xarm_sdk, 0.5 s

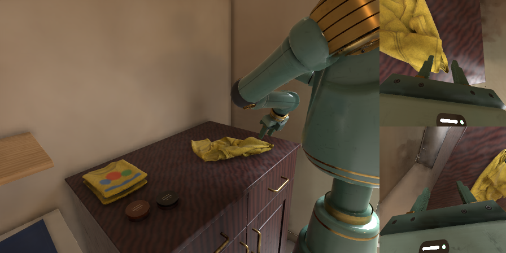R 490 -348 170, 13 11 -99, -65 76 0, 66. L 367 -153 82, 46 -17 -87, -31 -95 2, 44. Base. Camera -78 726 487, 69 -63 -35, -69 -72 -6
right.set_servo_cartesian([489.8, -347.7, 169.9, -180.0, 9.7, -139.8])
right.set_gripper_position(509)
left.set_servo_cartesian([366.9, -153.2, 81.8, 178.4, -29.5, -17.1])
left.set_gripper_position(339)
base.move(0.0, 0.0, 0.0)

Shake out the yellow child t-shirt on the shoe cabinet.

right.set_servo_cartesian([489.8, -347.7, 169.8, -180.0, 9.6, -139.8])
left.set_servo_cartesian([385.3, -124.4, 131.8, 178.5, -30.9, -17.9])
base.move(0.0, 0.2, 0.0)
